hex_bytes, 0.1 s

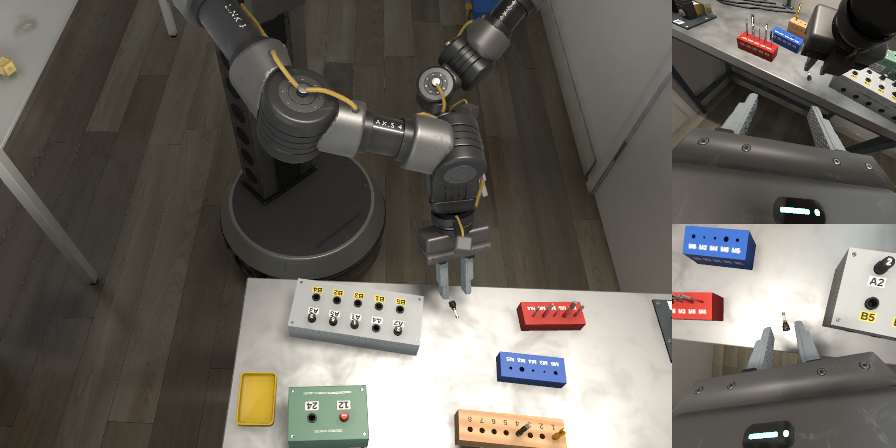R 207 850 433, 12 87 -49, -97 0 -25, 30. L 234 813 606, 22 45 -86, -97 0 -25, 70. Camera 898, 0 83 56, 100 0 0

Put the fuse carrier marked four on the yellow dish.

7F4807848800800800BA68008008008008008005AC
